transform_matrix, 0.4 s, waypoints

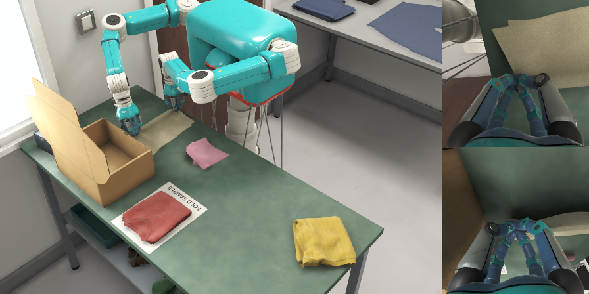R 495 -88 55, -1 23 -97, -74 66 16, 0, tips 0 -8 124, 9 0 123, 0 6 123, -5 0 121. L 273 -105 55, 0 7 -100, 71 70 5, 0, tips 0 9 122, 4 0 124, 0 -4 125, -6 0 122. Base. Camera 1237 1293 1257, -50 -58 -64, -74 67 -3
right matrix: -0.676 -0.737 -0.012 0.495 -0.719 0.656 0.228 -0.088 -0.161 0.163 -0.973 0.055; gripper: 0.000; thumb: 0.000 -0.008 0.124; index: 0.009 0.000 0.123; middle: 0.000 0.006 0.123; ring: -0.005 0.000 0.121
left matrix: -0.700 0.714 0.003 0.273 0.712 0.698 0.075 -0.105 0.051 0.055 -0.997 0.055; gripper: 0.000; thumb: 0.000 0.009 0.122; index: 0.004 0.000 0.124; middle: 0.000 -0.004 0.125; ring: -0.006 0.000 0.122
base: 0.000 0.000 0.000

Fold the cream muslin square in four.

right matrix: -0.676 -0.737 -0.015 0.497 -0.718 0.654 0.236 -0.110 -0.164 0.170 -0.972 0.035; thumb: 0.000 0.025 0.094; index: -0.032 0.000 0.080; middle: 0.000 -0.034 0.078; ring: 0.032 0.000 0.082
left matrix: -0.701 0.713 0.000 0.274 0.711 0.699 0.075 -0.120 0.053 0.052 -0.997 0.042; thumb: 0.000 -0.022 0.097; index: -0.036 0.000 0.077; middle: 0.000 0.040 0.074; ring: 0.033 0.000 0.080
